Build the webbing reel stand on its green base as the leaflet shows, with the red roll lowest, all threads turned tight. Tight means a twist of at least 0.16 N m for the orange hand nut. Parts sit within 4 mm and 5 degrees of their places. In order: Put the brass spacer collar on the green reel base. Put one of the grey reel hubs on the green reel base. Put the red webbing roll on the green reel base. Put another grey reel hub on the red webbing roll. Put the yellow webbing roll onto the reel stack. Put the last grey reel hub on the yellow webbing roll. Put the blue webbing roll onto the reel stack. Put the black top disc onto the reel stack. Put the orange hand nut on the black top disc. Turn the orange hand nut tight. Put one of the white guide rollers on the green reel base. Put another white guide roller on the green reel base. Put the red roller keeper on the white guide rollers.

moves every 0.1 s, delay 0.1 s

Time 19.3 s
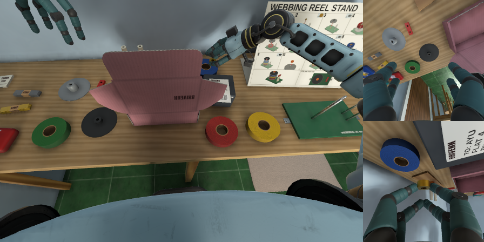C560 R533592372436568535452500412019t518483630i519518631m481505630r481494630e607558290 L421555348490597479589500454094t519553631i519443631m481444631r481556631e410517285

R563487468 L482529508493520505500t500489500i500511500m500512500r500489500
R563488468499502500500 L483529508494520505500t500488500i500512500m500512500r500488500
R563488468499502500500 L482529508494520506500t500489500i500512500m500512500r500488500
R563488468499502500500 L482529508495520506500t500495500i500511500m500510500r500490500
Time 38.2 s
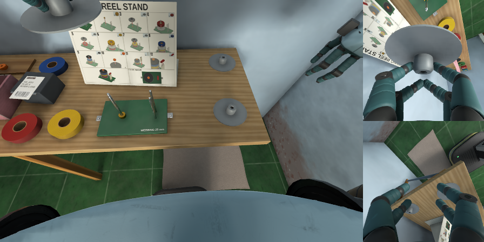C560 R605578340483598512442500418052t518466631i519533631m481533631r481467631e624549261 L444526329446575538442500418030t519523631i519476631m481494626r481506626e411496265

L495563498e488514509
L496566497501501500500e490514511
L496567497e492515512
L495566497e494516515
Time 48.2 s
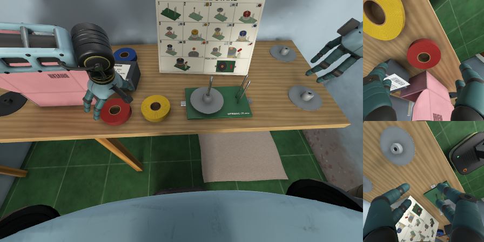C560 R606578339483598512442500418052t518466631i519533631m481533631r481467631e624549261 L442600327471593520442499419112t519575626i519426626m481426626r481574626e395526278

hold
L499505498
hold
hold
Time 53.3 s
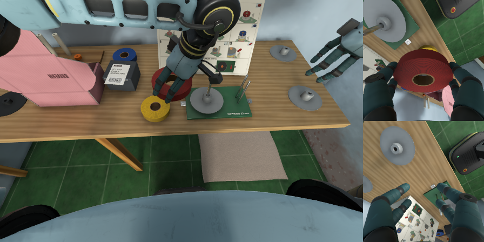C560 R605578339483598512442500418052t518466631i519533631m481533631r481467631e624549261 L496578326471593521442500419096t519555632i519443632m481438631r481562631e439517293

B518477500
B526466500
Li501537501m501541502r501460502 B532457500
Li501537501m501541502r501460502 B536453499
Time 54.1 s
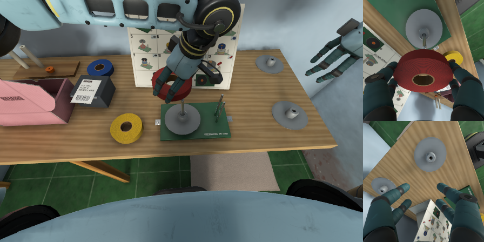C560 R605579339483598511442500418052t518466631i519533631m481533631r481467631e623549260 L496578326470593521442499419096t519555632i519443632m481438631r481562631e438517293

Li501537501m501541502r501460502 B510487500
Li501537501m501541502r501460502
Li501537501m501541502r501460502
Li501537501m501541502r501460502
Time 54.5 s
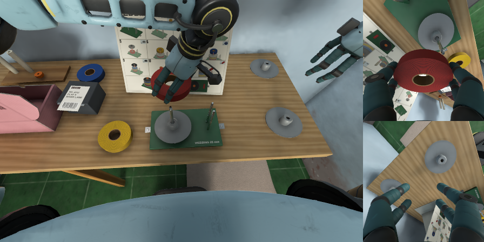C560 R604578339483598512442500418052t518466631i519533631m481533631r481467631e623548260 L495578325470593521442499419096t519555632i519443632m481438631r481562631e437516292

Li501537501m501541502r501460502
Li501536501m501541502r501460502
Li501536501m501541502r501460502
Li502536501m501541502r501460502
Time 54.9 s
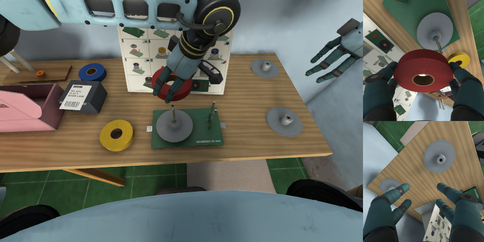C560 R606578339483598512442500418052t518466631i519533631m481533631r481467631e624549261 L496578326471593521442500419096t519555632i519443632m481438631r481562631e439517294

Li502536501m502541502r502460502
Li502536501m502541502r502460502
Li502536501m502541502r502460502
Li502536501m502541502r502460502
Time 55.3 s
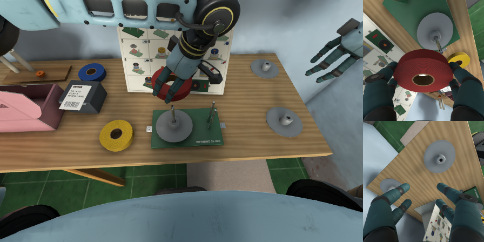C560 R605578339483598512442500418052t518466631i519533631m481533631r481467631e624549261 L496578326471593521442500419096t519555632i519443632m481438631r481562631e439517294

Li502536501m502541502r502460502
Li502536501m502541502r502460502
R498505493 L499501489i502536501m502541502r502460502
R496514485 L499505475i502536501m502541502r502460502
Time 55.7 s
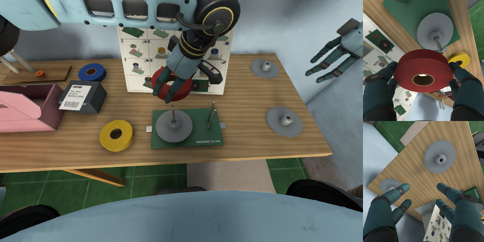C560 R605578339483598512442500418052t518466631i519533631m481533631r481467631e624549261 L496578326471593521442500419096t519555632i519443632m481438631r481562631e439517293

R494527475 L500509464i502536501m502541502r502460502
R492537465 L500514461i502536501m502541502r502460502
R491544460 L499513469t498477502i502536501m502541502r502460502
R490548459500501501500 L499508481i502536501m502541502r502460502
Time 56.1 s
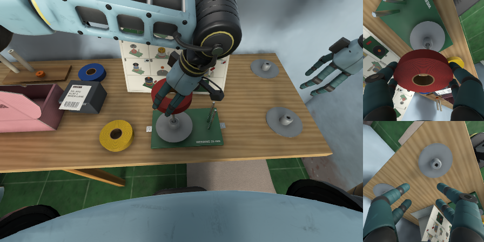C560 R604588332484598512442501418052t518466631i519533631m481533631r481467631e626547253 L496582316471593521442500419096t519555632i519443632m481438631r481562631e437516293

R490547467 Li502536501m502541502r502460502
R491543479 Li502536501m502541502r502460502
R493531489 L499500499i502536501m502541502r502460502
R496518495 Li502536501m502541502r502460502
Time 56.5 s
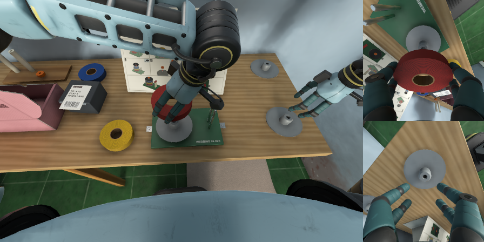C560 R601603322483598512441500419052t518466631i519533631m481533631r481467631e626543241 L496583313471593521442500419096t519556632i519443632m481438631r481562631e437516294

Li502536501m502541502r502460502
Li502536501m502541502r502460502
Li502536501m502541502r502460502
Li502536501m502541502r502460502
L499502499i502536501m502541502r502460502
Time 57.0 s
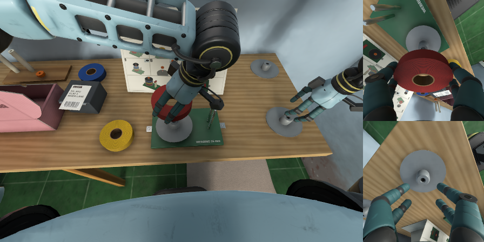C560 R600606322483598512441500419052t518466631i519533631m481533631r481467631e626543241 L496583313471593521442500419096t519556632i519443632m481438631r481562631e437517293

L499512499i502536501m502541502r502460502
L499524498i502536501m502541502r502460502
L499534498i502536501m502541502r502460502
L499540498i502536501m502541502r502460502
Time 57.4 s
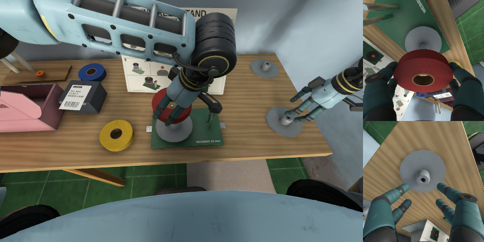C560 R600606322483598512441500419052t518466631i519533631m481533631r481467631e626543241 L496588313470593521442500419096t519556632i519443632m481438631r481562631e438518294

L499543498500500499500i502536501m502541502r502460502e508515507
L499543499t499476502i502536501m502541502r502460502e508516507
L499538499i502536501m502541502r502460502
L499532498i502536501m502541502r502460502
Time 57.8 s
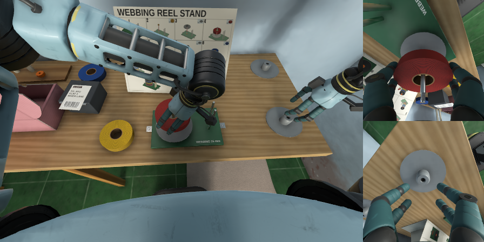C560 R600606322483598512441500419052t518466631i519533631m481533631r481467631e626543241 L496602313471593521442500419096t519556632i519443632m481438631r481562631e440523297

L500526498i502536501m502541502r502460502
L500521499i502536501m502541502r502460502
L500519499i502536501m502541502r502460502
L499516499t499483502i501525502m501529503r501472503
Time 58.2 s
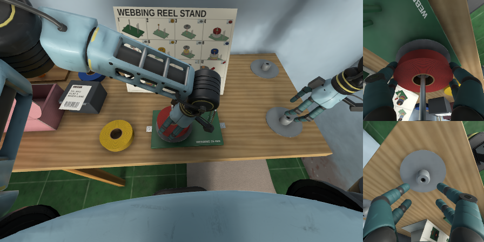C560 R600606322483598512441500419052t518466631i519533631m481533631r481467631e626543241 L496611313471593521442500419096t519556632i519443632m481438631r481562631e442528298

L499511498t500495501i500507501m500508502r500492502
Lt500501500i500499500m500499500r500501500
L499501499t500503500i500497500m500497500r500503500
Lt500506501i500495501m500495500r500505500
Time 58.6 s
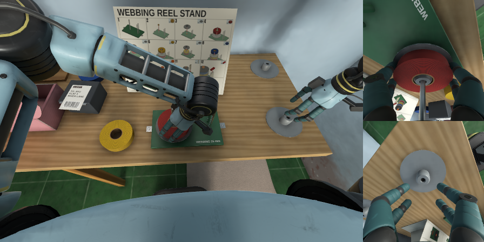C560 R600606321483598512441500419052t518466631i519533631m481533631r481467631e626543241 L496615312471593521442500419100t519557632i519441632m481436630r481563631e443530299

Lt500516495i500486495m500488495r500513494
Li500488495m500491496r500510495
Lt500509496m500496498r500505498
Li500497498
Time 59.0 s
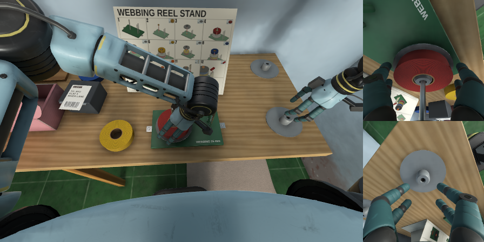C560 R600606322483598512441500419052t518466631i519533631m481533631r481467631e626543241 L496615313471593521442500419112t519572628i519429628m481426627r481574627e443530299

hold
Lr500499500
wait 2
R497510501 L501486497500497500500
R496520502500500499500 L499472497500494499500t500502499i500497499m500498499r500502499
R495528503 L484465503499490498500
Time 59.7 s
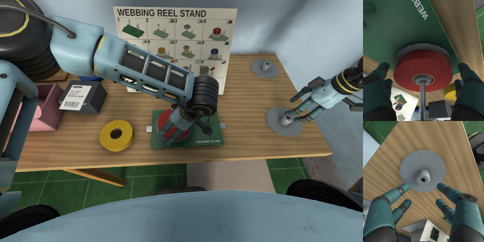C560 R600607322483598512441500419052t518466631i519533631m481533631r481467631e626543241 L496614312471593520442500418112t519573627i519428627m481427628r481573627e443530299

R495529503 L464467511499487497500i500498499
R494527502 L446473517498485497500
R495521502t500506500i500494500m500494500r500506500 L436478518498485497500
R496513500t500512500i500488500m500488500r500512500 L432481516498485498500
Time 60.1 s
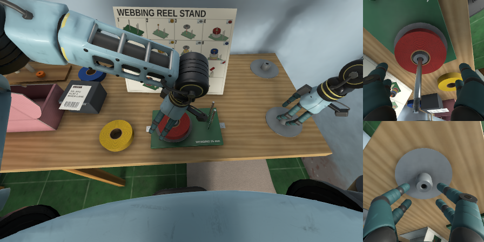C560 R599616323484598512441500419052t518466631i519533631m481533631r481467631e626545245 L487604315472595516453501412112t519574627i519426626m481426627r481574627e432525297

Rt500512500i500488500m500488500 L430484513499485498500e442494476
R499501499t500513500i500488500m500488500r500512500 L430485510499484498500e443496472
Rt500500499i500500499m500488500r500512500 L429486508499484497500e445499468
Rt500505498i500492498m500496499r500504499 L429486507499484497500e447502465
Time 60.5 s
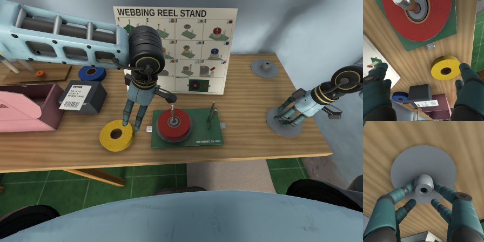C560 R598620323484598512441500419033t518476632i519525632m481522631r481478631e627545245 L465598320473596510469501405112t519575627i519426626m481426627r481574627e412523290

Rt500512496i500479493m500488495r500512495 L428486506499484498500e451505463
Rt500520493i500470488m500480489r500520489 L428485505499484498500e456507462
Rt500520492i500469486m500480489r500520489 L430485504500485498500e461509462
Rt500522492i500467486m500485492r500515492 L437487502500487498500e468510466
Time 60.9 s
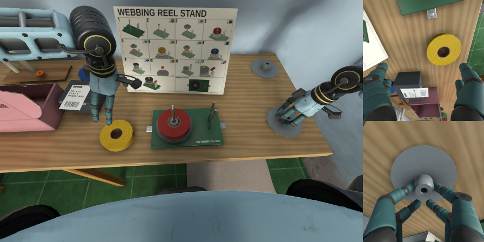C560 R598620323484598512441500419031t518477631i519524631m481509627r481491627e627545246 L443593323475597504487500401112t519575627i519426626m481425627r481574627e395524278

Rm500489495r500511495 L448489501500489499500e477508473
L466493500
L482496500500496500500
hold
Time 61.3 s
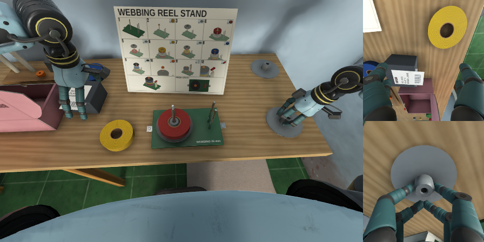C560 R598620323484598512441500419031t518478631i519524631m481506626r481494626e627545246 L425589324478598501500500400112t519575627i519426626m481425627r481574627e386527268

hold
hold
R499485498
R497471497
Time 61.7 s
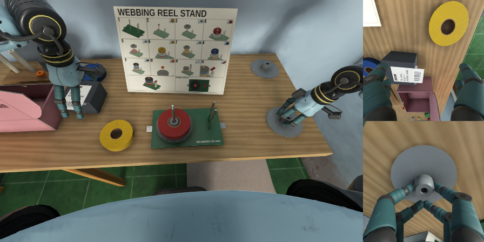C560 R598620323484598512441500419031t518478631i519524631m481506626r481494626e627545246 L423589324478597500501500400112t519575627i519426626m481425627r481574627e385527267

R484459497
R469455496
R454456496
R446458496
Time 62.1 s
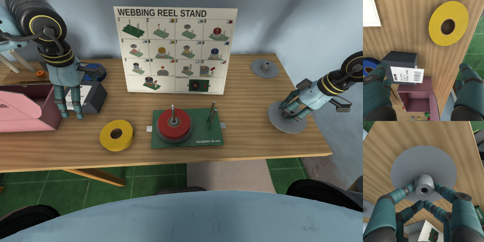C560 R592607323484598512441501419031t518478631i519524631m481506626r481494626e627544244 L423589324478597500501500400112t519575627i519426626m481425627r481574627e385527267

R443460496
R441462496
R441463495
R440464495
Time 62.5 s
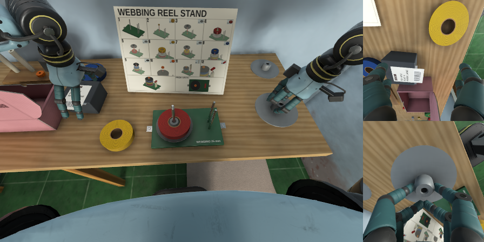C560 R574594322485598512441501419031t518478631i519524631m481506626r481494626e626547251 L423589324478597500501500400112t519575627i519426626m481425627r481574627e385527267

R438467496e484511554 Le500500500
R437470496e478509559
R436473496e471505562
R435476495
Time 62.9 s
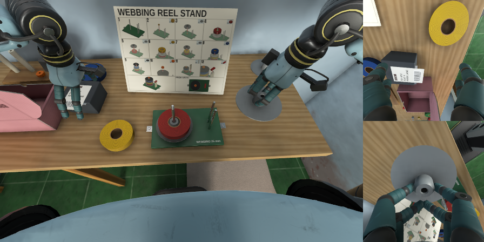C560 R554584321484598512441501419031t518478631i519524631m481506626r481494626e622551268 L423589324477597500501500400112t519575627i519426626m481425627r481574627e385527267

R434480495
R432484495500500501500
R431490495
R431494495
